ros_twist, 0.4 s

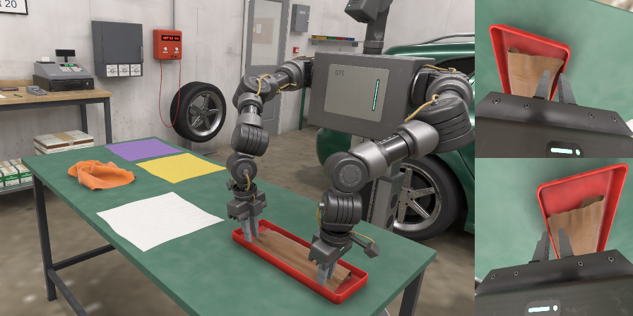R 586 -10 850, -13 14 -98, -99 1 14, 18. L 587 238 849, -14 -14 -98, 99 -1 -14, 18. Base. Camera 1288 619 1389, -67 -67 -31, -72 69 5

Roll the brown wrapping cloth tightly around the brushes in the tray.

right_twist: {linear: {x: 0.028, y: 0.000, z: 0.001}, angular: {x: 0.00, y: -0.14, z: 0.00}}
right_gripper: {position: 0.018}
left_twist: {linear: {x: 0.026, y: 0.000, z: 0.002}, angular: {x: 0.00, y: -0.13, z: 0.01}}
left_gripper: {position: 0.018}
cmd_vel: {linear: {x: 0.000, y: 0.000}, angular: {z: 0.000}}
